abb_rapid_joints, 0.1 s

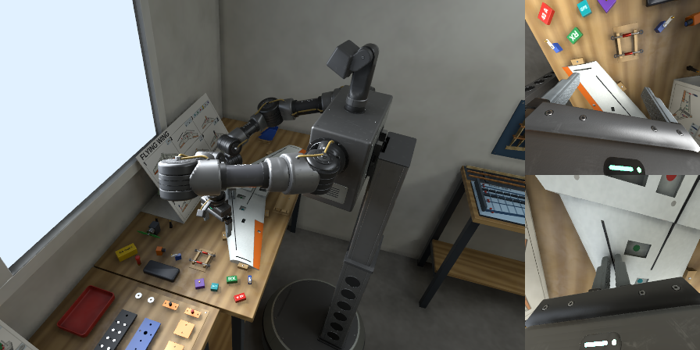R joints 73 -6 -108 62 -69 -9 36, 511 1 45, 2 -2 -100, -83 -56 0, 12. L joints 98 43 -122 127 -66 -10 65, 400 293 180, 0 0 -100, 97 -26 0, 110. Torso joints 913. Base. Camera -103 1012 1116, 33 -71 -62, -89 -45 4
T_ROB_R: MoveAbsJ [73.0,-5.8,-107.9,62.5,-68.8,-9.0,35.5], vmax, fine, tool0;
T_ROB_R: g_MoveTo 11.7;
T_ROB_L: MoveAbsJ [98.3,43.3,-121.5,127.0,-65.6,-10.1,65.0], vmax, fine, tool0;
T_ROB_L: g_MoveTo 110.0;
Set_torso [913.3];
Set_base [0.0,0.0,0.0];

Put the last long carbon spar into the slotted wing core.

T_ROB_R: MoveAbsJ [73.8,-5.4,-107.4,64.0,-69.5,-9.0,36.0], vmax, fine, tool0;
T_ROB_L: MoveAbsJ [98.0,44.3,-121.9,127.2,-65.4,-10.7,62.3], vmax, fine, tool0;
